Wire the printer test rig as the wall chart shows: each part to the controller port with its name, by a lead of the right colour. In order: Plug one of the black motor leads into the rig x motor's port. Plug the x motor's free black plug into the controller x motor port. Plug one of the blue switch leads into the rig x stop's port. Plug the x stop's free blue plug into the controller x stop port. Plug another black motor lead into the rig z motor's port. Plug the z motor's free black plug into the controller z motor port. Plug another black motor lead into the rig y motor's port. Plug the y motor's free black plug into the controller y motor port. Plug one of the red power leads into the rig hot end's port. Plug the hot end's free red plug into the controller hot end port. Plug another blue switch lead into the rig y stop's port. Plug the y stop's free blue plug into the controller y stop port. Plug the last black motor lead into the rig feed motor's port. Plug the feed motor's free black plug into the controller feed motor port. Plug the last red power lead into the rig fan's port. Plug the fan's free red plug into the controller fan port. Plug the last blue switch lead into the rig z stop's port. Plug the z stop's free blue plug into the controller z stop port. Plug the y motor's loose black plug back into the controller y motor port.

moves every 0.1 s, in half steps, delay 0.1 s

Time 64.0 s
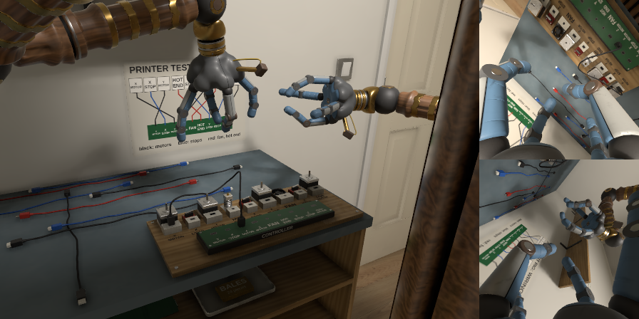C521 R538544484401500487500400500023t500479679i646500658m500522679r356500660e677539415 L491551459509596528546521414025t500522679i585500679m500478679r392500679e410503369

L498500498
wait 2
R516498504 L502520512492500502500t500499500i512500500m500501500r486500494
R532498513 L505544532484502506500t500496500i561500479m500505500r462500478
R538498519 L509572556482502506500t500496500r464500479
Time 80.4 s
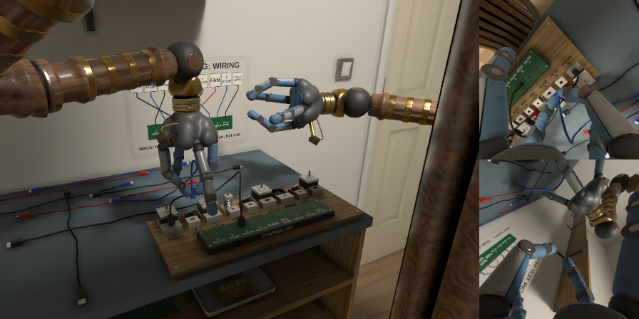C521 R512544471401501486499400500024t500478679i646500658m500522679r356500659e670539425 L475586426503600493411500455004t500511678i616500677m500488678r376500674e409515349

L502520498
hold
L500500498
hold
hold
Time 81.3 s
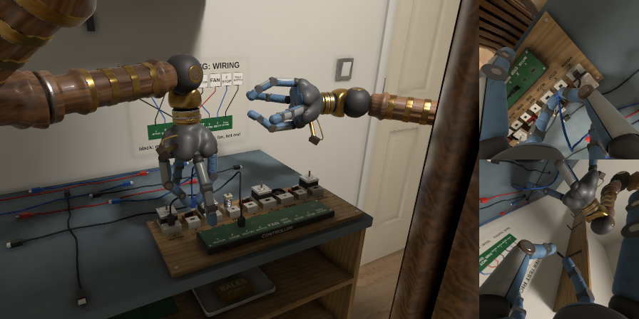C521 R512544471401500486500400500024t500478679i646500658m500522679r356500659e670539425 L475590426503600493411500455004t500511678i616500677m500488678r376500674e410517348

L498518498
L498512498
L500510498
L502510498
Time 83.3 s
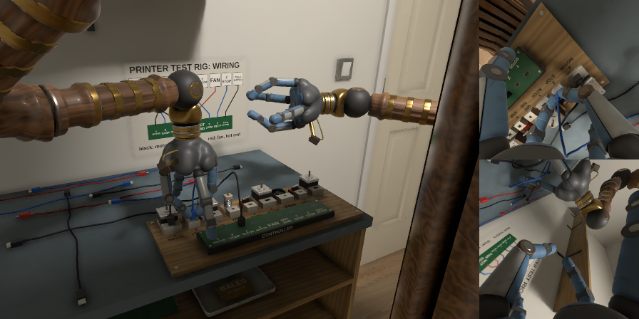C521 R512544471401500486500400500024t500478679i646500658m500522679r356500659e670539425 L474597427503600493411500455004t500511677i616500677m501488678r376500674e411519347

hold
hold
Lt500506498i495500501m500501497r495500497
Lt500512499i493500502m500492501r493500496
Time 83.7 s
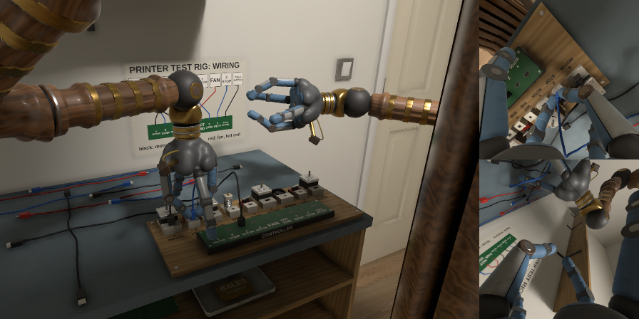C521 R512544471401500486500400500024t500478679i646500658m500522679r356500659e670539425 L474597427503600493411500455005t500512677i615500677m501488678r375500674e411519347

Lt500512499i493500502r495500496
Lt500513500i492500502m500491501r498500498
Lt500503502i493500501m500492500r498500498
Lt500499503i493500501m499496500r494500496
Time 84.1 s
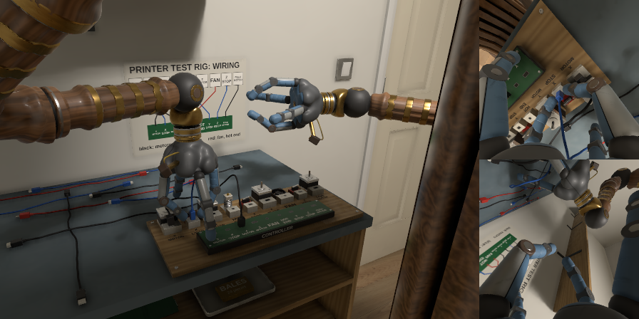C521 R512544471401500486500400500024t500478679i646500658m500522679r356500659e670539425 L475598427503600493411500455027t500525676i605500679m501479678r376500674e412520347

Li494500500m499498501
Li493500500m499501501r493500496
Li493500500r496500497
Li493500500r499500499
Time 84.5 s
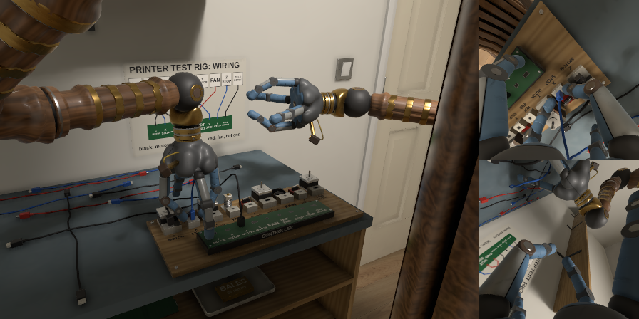C521 R512544471401500486500400500024t500478679i646500658m500522679r356500659e670539425 L474598427503600493411499455025t500522678i597500680m500477679r371500671e412520347

Li493500500r504500502
Lt500500501i493500500r508500504
L500496498i493500499r508500504
L500480498r508500504
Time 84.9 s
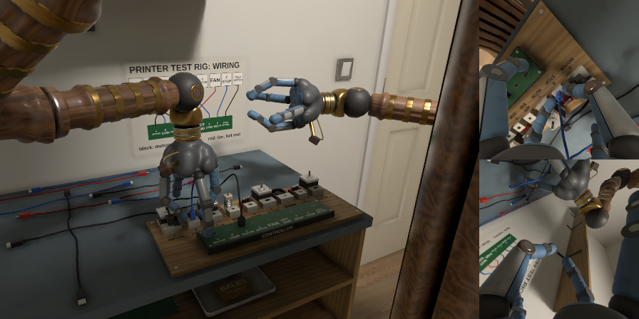C521 R512544471401500486500400500024t500478679i646500658m500522679r356500659e670539425 L475598427503600493411500455025t500522679i588500679m500478679r377500674e411520347

L500462498r508500503
L500446498504500500500r507500503
L502436498506500502500r506500502
L502436496508500504500r506500502
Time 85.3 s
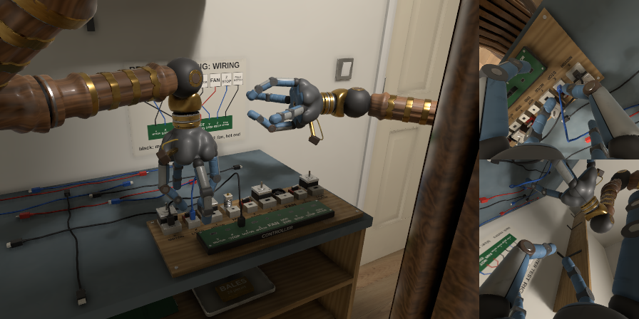C521 R512544471401500486500400500024t500478679i646500658m500522679r356500659e670539425 L474587427502600496411500455025t500522679i585500679m500478679r386500678e409516347

L502440498508500504500r506500501
L498446500r506500501
L496448504r506500501
L484432508500496500500r507500501e484466516
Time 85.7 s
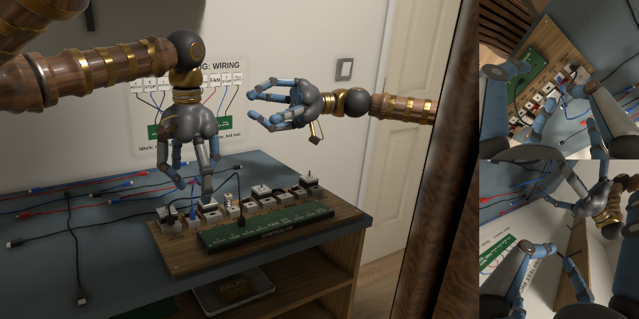C521 R512544470401500486500400500024t500478679i646500658m500522679r356500659e670539425 L474576427500600500411500455025t500522679i585500679m500478679r393500679e407513347

L468416511500492500500r507500501
L436424515500486500500r506500500
L408440516500480500500r506500500
L392454516498476500500r506500500
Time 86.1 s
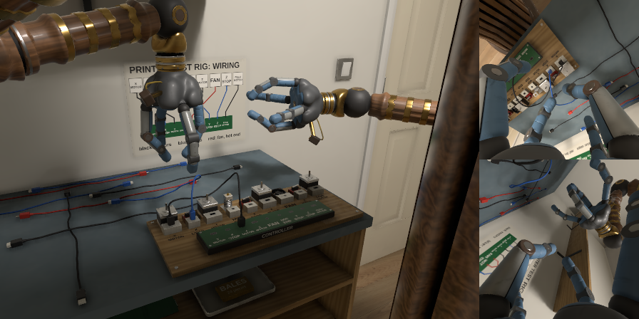C521 R512544471401500486500400500024t500478679i646500658m500522679r356500659e670539425 L464560430500600500415500448025t500522679i585500679m500478679r401500680e403505348

L394462516500476500500r507500500e481466472
L418470513500480500500r507500500e478454482
L448480507500488502500r507500499e478446492
L476490504500494502500r507500499e488466500
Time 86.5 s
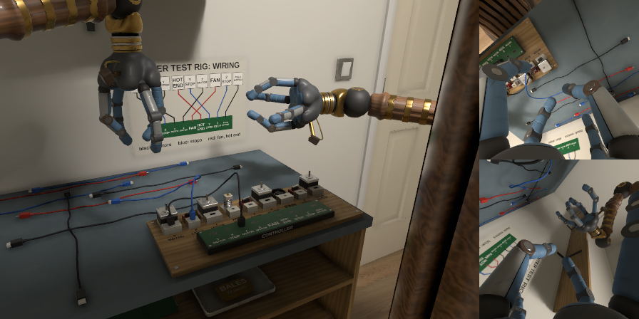C521 R512544470401501486499400500024t500478679i646500658m500522679r356500659e671539425 L443552433501600499424500435025t500522679i585500679m500478679r409500680e398497341

Le496488502
hold
hold
hold
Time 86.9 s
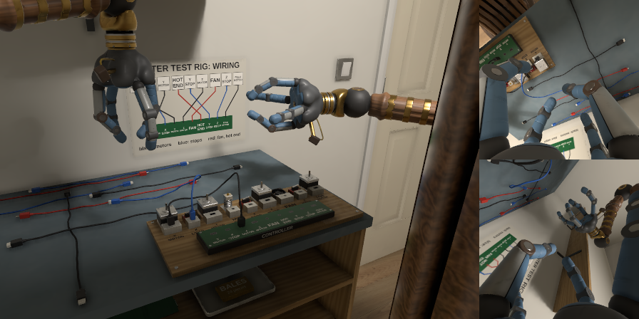C521 R512544471401501486500400500024t500478679i646500658m500522679r356500659e670539425 L441551434500600499425500433025t500522679i585500679m500478679r415500679e396492341

L488504506500516500500t500497500i556500483m500502500r444500483
L474510518500536500500t500491496i558500481m500513494r442500481
L461516527500556500500t500497500i549500478m500503500r451500478
L453522535502568500500t500495497i517500488m500508496r483500488e496476516
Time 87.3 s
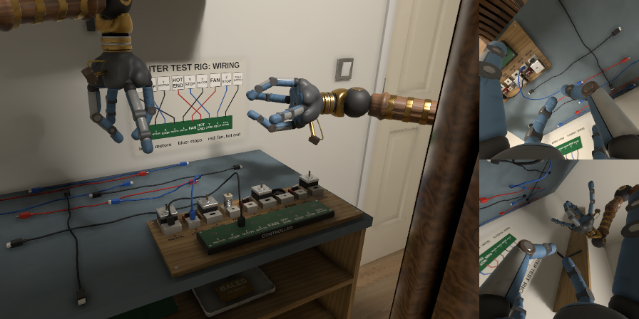C521 R512544470401501486499400500024t500478679i646500658m500522679r356500659e670539425 L437553437501600499414500449013t500517677i635500666m500484677r365500666e396491341

L455536531502576500500t500503502i507500495m500496503r494500495e494464520
L466552525502582500500t500496498i501500500m500506497r499500500e496472518
L478564520502584502500t500487493i494500505m500518489r506500505
L488576514502586502500t500501501i499500500m500498501r500500499
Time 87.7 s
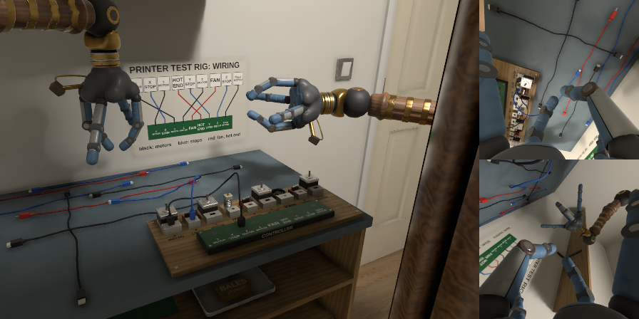C521 R512544471401501486499400500024t500478679i646500658m500522679r356500659e671539425 L428565444500600499401501515002t500512675i644500659m500491674r356500659e395485346

L490578516502586500500t500498499i499500500m500504498r501500500
L490574522502586500500t500507504i505500496m500490506r495500496e509510530
L485564532502584502500m500493504e511504540
L479552546502582502500e511474560
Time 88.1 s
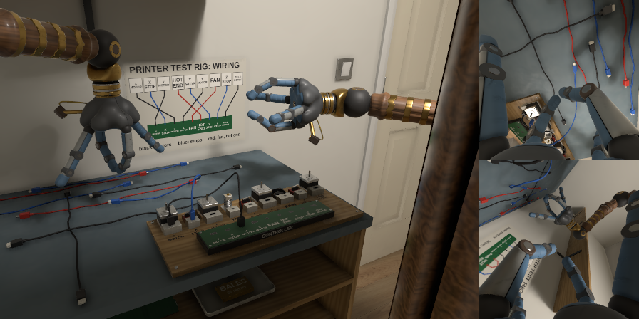C521 R512544470401501486499400500024t500478679i646500658m500522679r356500659e671539425 L425582450500600499432501573010t500515678i642500662m500486677r358500661e397487353

L477540548502574500500i504500496r496500496e509452566
L479526540502556500500e511472552
L488516524502534500500i503500497r497500498e510498526
L496506508504514500500i505500496r495500496e506504514
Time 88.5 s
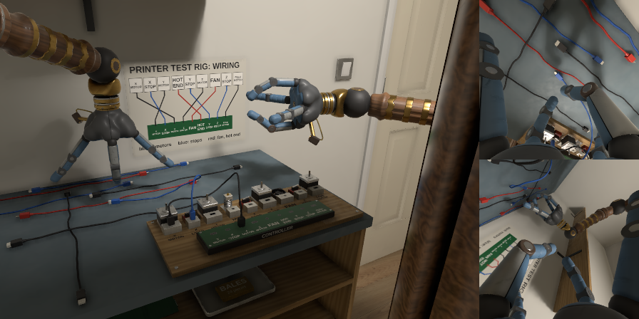C521 R512544471401500486500400500024t500478679i646500658m500522679r356500659e671539425 L420588458500600499468501595014t500517679i642500661m500483679r358500661e399481363

Lr497500497e502502504
L500498498502500502500i503500497
hold
hold
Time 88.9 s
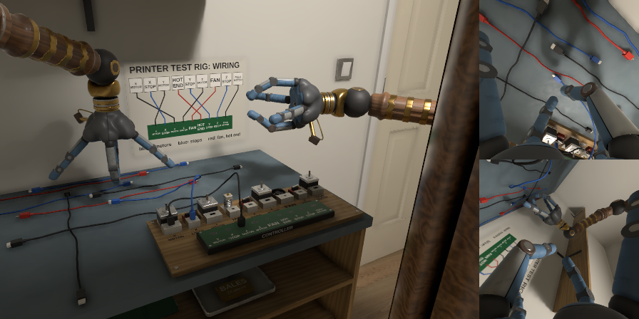C521 R512544470401501486499400500024t500478679i646500658m500522679r356500659e671539425 L420589459499600500471500596014t500517679i646500657m500483679r354500658e399481364

hold
L498516500t500506500m500494500
L494532500t500507500m500493500
L494540502500502500500
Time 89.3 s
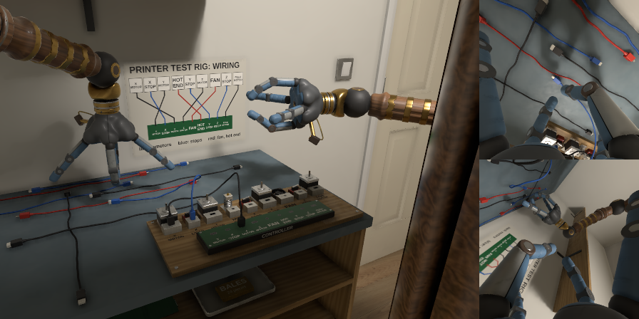C521 R512544470401501486500400500024t500478679i646500658m500522679r356500659e671539425 L419593459499600500471500596023t500522679i646500657m500479678r354500658e400483364

L492538502
L498538500
L500536500
L500528498
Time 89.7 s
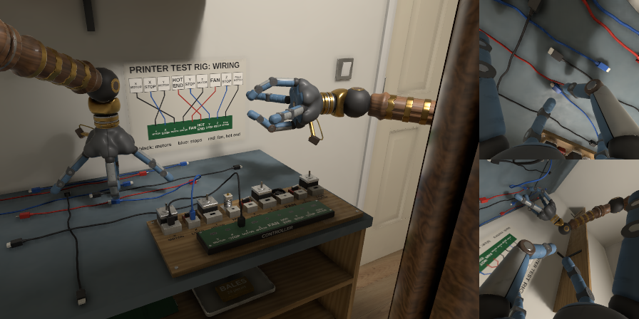C521 R512544471401501486499400500024t500478679i646500658m500522679r356500659e671539425 L418601460500600499472500596028t500524679i646500657m500476679r354500658e402488365

L502520496
L502512498
L502508498
hold
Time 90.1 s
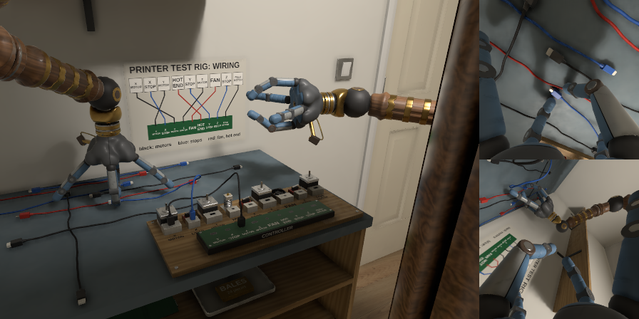C521 R512544470401501486499400500024t500478679i646500658m500522679r356500659e671539425 L418605460499600500472500596028t500524679i646500657m500476679r354500658e403491366

hold
Lt500498500m500502500
L500500498t500496500m500504500
hold
Lt500496500m500504500
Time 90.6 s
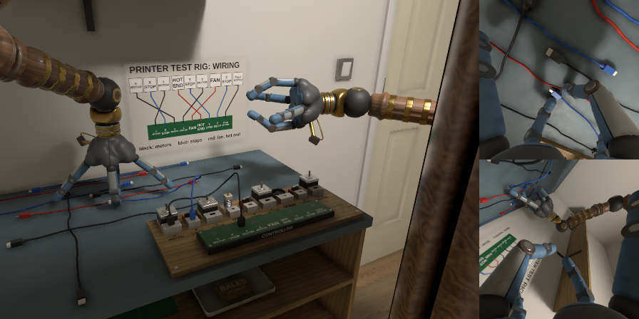C521 R512544471401500486500400500024t500478679i646500658m500522679r356500659e671539425 L418605460499600500472500596022t500521678i646500657m500479679r354500658e403491366

L502502498t500496500m500504500
Lt500496500m500504500
Lt500496500m500504500
Lt500496500m500504500
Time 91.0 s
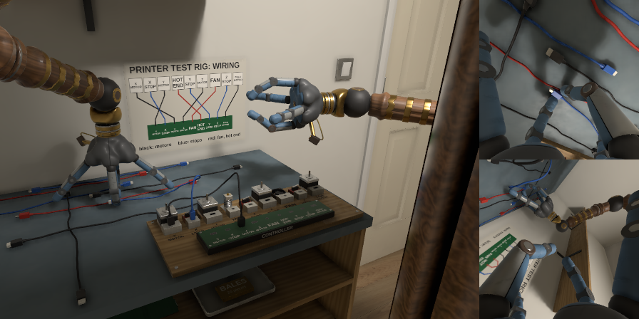C521 R512544470401500486500400500024t500478679i646500658m500522679r356500659e671539425 L418605460499600500472500596013t500516679i646500657m500483679r354500658e403491366

Lt500496500m500504500
L500502498t500496500m500499500
L500502498t500497499i499500501m500504498r501500501
Lt500493496i494500505m500511494r505500505
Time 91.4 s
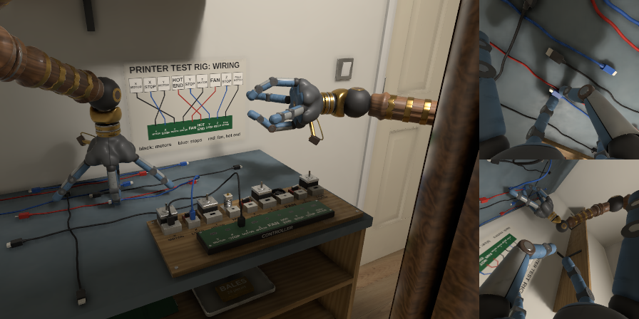C521 R512544471401500486500400500024t500478679i646500658m500522679r356500659e670539425 L418605460499600500472500596009t500513679i646500657m500484679r354500658e403491366

Lt500490494i493500506m500517491r508500506
Li492500506r508500506
Li492500506r508500506
Li492500506r508500506
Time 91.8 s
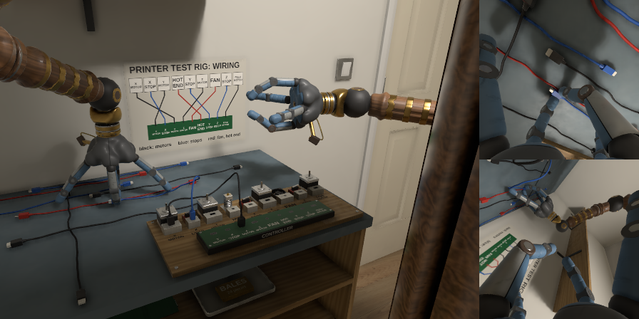C521 R512544471401500486500400500024t500478679i646500658m500522679r356500659e671539425 L418605460499600500472500596007t500512678i637500664m500486678r363500665e403491366

Li492500505r508500505
Li492500505r508500505
Li492500505r508500505
Li492500505r508500505
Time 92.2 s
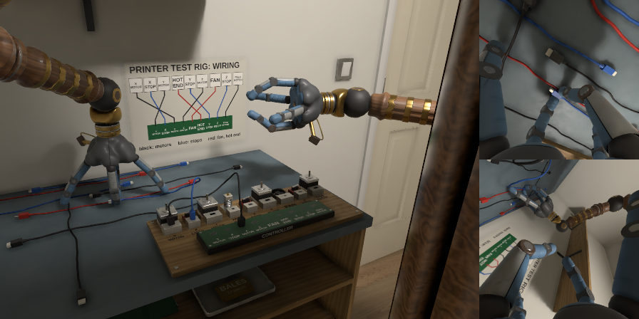C521 R512544471401500486500400500024t500478679i646500658m500522679r356500659e671539425 L418605460499600500472500596007t500512678i629500670m500486678r372500670e403491366

L502494498t500485491i491500505m500523486r509500505
L502484498t500483490i492500504m500525484
L500462496500494498500t500483489i494500503m500526483
L502440492500486498500i496500502r504500501
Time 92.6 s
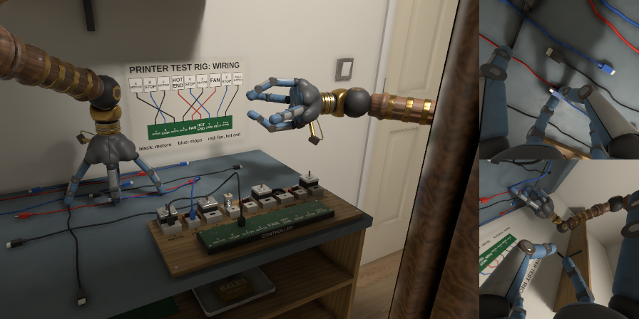C521 R512544471401501486499400500024t500478679i646500658m500522679r356500659e671539425 L418603460499600500471500596006t500512678i619500676m500487678r381500676e403491366

L508434484500466500500r503500501
L515442472500444500500e484478478
L519454464500428498500e486488474
L519458460498422498500e489496468
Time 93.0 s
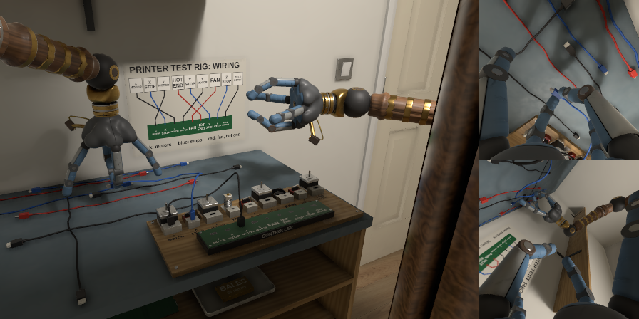C521 R512544470401500486500400500024t500478679i646500658m500522679r356500659e671539425 L421589455500600501436499577006t500512678i616500677m500487678r384500677e398485358

L519462462498420498500e491500470
L517466466498418498500e493504472
L517460470500418500500e494504474
L517450472500420500500e494500476
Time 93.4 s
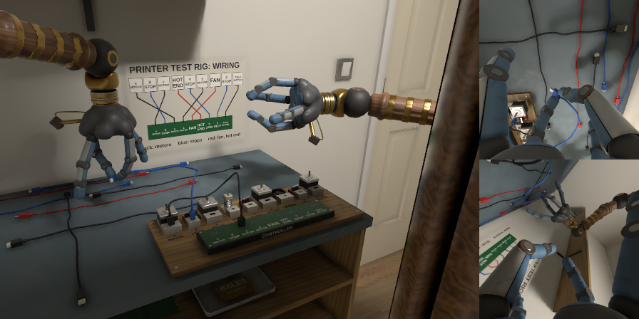C521 R512544470401501486500400500024t500478679i646500658m500522679r356500659e671539425 L424582448500600501405500531006t500512678i616500677m500487678r384500677e396484351

L516438474498420498500e494494480
L516428478498420498500e494490486
L520430488498420500500e496492494
L526440496498418500500e502500510
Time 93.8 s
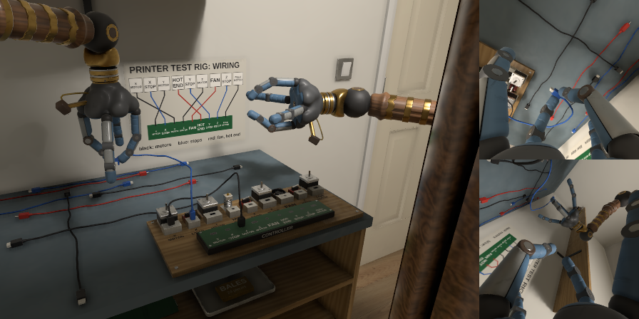C521 R512544470401501486500400500024t500478679i646500658m500522679r356500659e670539425 L428566443500600501407500462006t500512678i616500677m500487678r384500677e394483344

L528454505498418498500e504504516
L526468506500420498500e506508518
L524474506500420500500e508512520
L526472508500418500500e510514524
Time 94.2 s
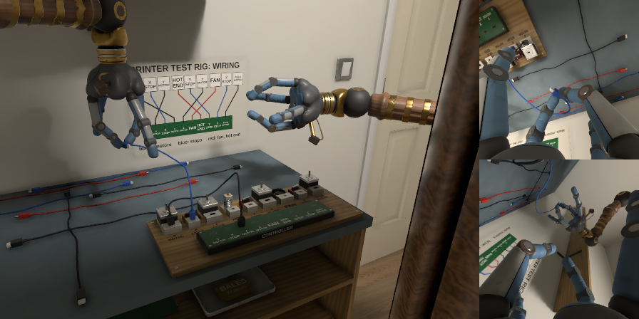C521 R512544471401501486499400500024t500478679i646500658m500522679r356500659e671539425 L434558445500600501448501415006t500512678i616500677m500487678r384500677e395484347

L530468511498418500500e509512528
L534464511500420498500e511510532
R486502492 L538462513500420500500e509508530
R464504479 L540460513500422500500e511506536
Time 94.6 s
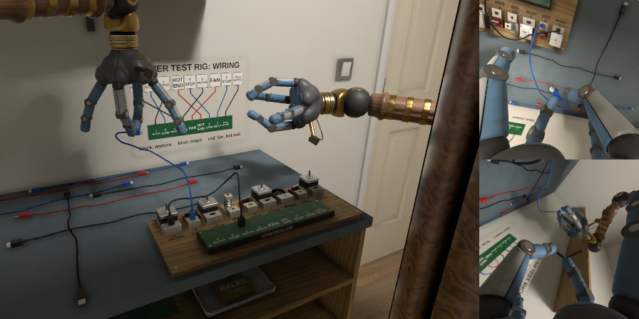C521 R511544471401501486499400500024t500478679i646500658m500522679r356500659e671539425 L440551447500600501501501400006t500512678i616500677m500487678r384500677e397486351

R437508463 L532466511500436500500e511504534
R415510450 L520478504500454500500e508504522
R401512446 L510490500500472498500
R397510448e431514541
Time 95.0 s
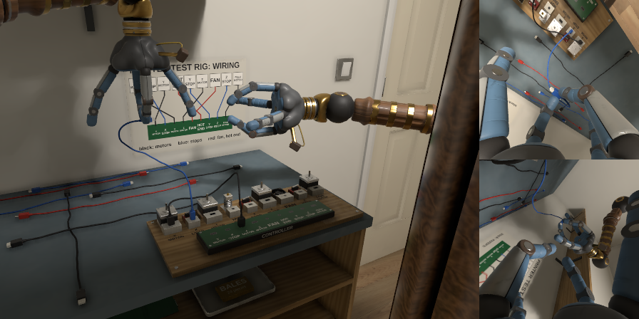C521 R493546461401500486500400500024t500478679i646500658m500522679r356500659e659543432 L446545449500600500545501411006t500512678i616500677m500487678r384500677e399487357

R397506458e423506549
R395502470e413504554
R404502480e417500552 L502498498
R424500487e431496541
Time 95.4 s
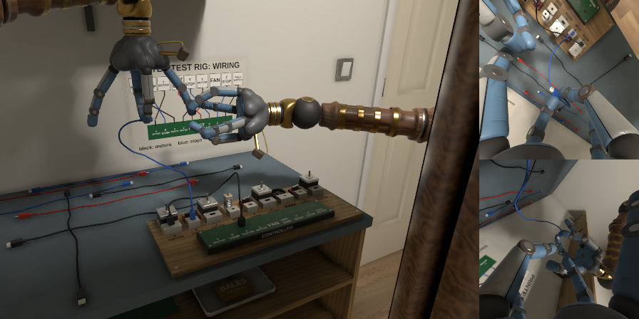C521 R472547454401500485500400500024t500478679i646500658m500522679r356500659e646544439 L446545449500600500545500411006t500512678i616500677m500487678r384500677e399487357

R432498489e435496535
R428498489e429496535
R434498489e435494529
R454498493e452494517
